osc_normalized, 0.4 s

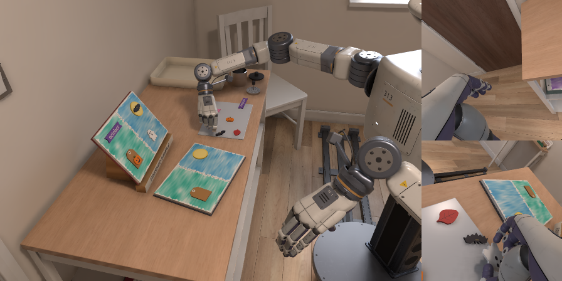R 529 -478 26, 0 0 -100, 14 99 0, 23, tips 16 20 107, 17 73 108, 6 44 63, -10 41 57, -21 41 52. L 532 231 226, 0 0 -100, -100 0 0, 96, tips 15 12 123, 21 -106 124, 4 -106 125, -13 -107 122, -28 -104 102. Base. Camera 826 596 813, -20 -77 -61, -96 29 -4

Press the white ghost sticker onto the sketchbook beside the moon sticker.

[0.063, 0.494, 0.142, 0.003, -0.005, -0.048, 0.82, 0.000, 0.000, 0.000, 0.000, 0.000, 0.000, 0.000, 0.000, 0.000, 0.002, 0.011, -0.002, 0.000, 0.000, 0.000, 0.000, 0.000, 0.000, 0.000, 0.000, 0.000, -1.00, 0.000, 0.000, 0.000, 0.000, 0.000, 0.000, 0.000, 0.000, 0.000, 0.000, 0.000, 0.000, 0.000, 0.000, 0.000, 0.000, 0.000, 0.000]
